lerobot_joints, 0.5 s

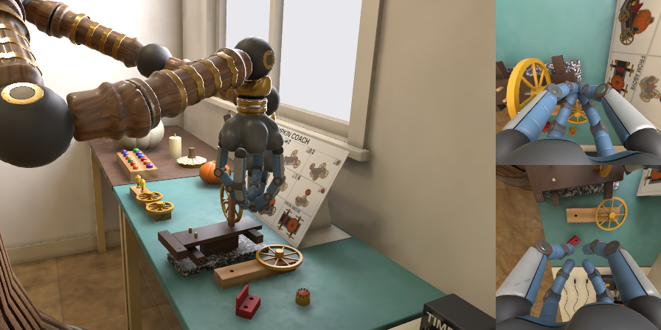R joints 86 62 -87 116 66 -104 68, 534 -496 230, 0 1 -100, 74 -68 0, 29, tips 0 -24 179, 24 0 179, 0 24 178, -24 0 179. L joints -21 67 -78 47 64 -86 -65, 650 -297 123, 0 5 -100, 67 74 3, 3, tips 0 10 180, 11 0 180, 1 -12 180, -11 -1 180. Torso joints 462. Base. Camera 196 -1237 546, 39 87 -29, 91 -40 3
{"right_j1.pos": 86.2, "right_j2.pos": 62.3, "right_j3.pos": -87.2, "right_j4.pos": 115.5, "right_j5.pos": 65.6, "right_j6.pos": -103.6, "right_j7.pos": 68.2, "right_grip.pos": 15, "right_thumb_x.pos": 0.0, "right_thumb_y.pos": -24.0, "right_thumb_z.pos": 178.8, "right_index_x.pos": 24.4, "right_index_y.pos": -0.1, "right_index_z.pos": 179.0, "right_middle_x.pos": 0.3, "right_middle_y.pos": 24.3, "right_middle_z.pos": 178.4, "right_ring_x.pos": -24.1, "right_ring_y.pos": 0.0, "right_ring_z.pos": 179.0, "left_j1.pos": -20.8, "left_j2.pos": 67.2, "left_j3.pos": -77.9, "left_j4.pos": 47.5, "left_j5.pos": 64.2, "left_j6.pos": -85.6, "left_j7.pos": -64.7, "left_grip.pos": 2, "left_thumb_x.pos": 0.0, "left_thumb_y.pos": 10.5, "left_thumb_z.pos": 180.1, "left_index_x.pos": 11.2, "left_index_y.pos": -0.4, "left_index_z.pos": 180.2, "left_middle_x.pos": 0.6, "left_middle_y.pos": -12.1, "left_middle_z.pos": 180.5, "left_ring_x.pos": -10.6, "left_ring_y.pos": -1.0, "left_ring_z.pos": 179.9, "t1.pos": 462.5, "forward.pos": 0.0, "left.pos": 0.0, "turn_left.pos": 0.0}

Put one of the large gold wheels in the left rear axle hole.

{"right_j1.pos": 86.2, "right_j2.pos": 62.3, "right_j3.pos": -87.1, "right_j4.pos": 115.6, "right_j5.pos": 65.6, "right_j6.pos": -103.7, "right_j7.pos": 68.3, "right_grip.pos": 15, "right_thumb_x.pos": 0.0, "right_thumb_y.pos": -23.6, "right_thumb_z.pos": 178.9, "right_index_x.pos": 23.7, "right_index_y.pos": -0.5, "right_index_z.pos": 178.4, "right_middle_x.pos": 0.3, "right_middle_y.pos": 24.0, "right_middle_z.pos": 178.4, "right_ring_x.pos": -24.2, "right_ring_y.pos": 0.0, "right_ring_z.pos": 179.1, "left_j1.pos": -18.7, "left_j2.pos": 69.0, "left_j3.pos": -75.3, "left_j4.pos": 52.3, "left_j5.pos": 64.5, "left_j6.pos": -90.0, "left_j7.pos": -57.3, "left_grip.pos": 10, "left_thumb_x.pos": 0.0, "left_thumb_y.pos": 22.6, "left_thumb_z.pos": 178.6, "left_index_x.pos": 21.9, "left_index_y.pos": -0.5, "left_index_z.pos": 178.5, "left_middle_x.pos": 1.6, "left_middle_y.pos": -22.1, "left_middle_z.pos": 178.4, "left_ring_x.pos": -22.0, "left_ring_y.pos": -1.5, "left_ring_z.pos": 178.5, "t1.pos": 462.4, "forward.pos": -0.1, "left.pos": 0.1, "turn_left.pos": 0.0}
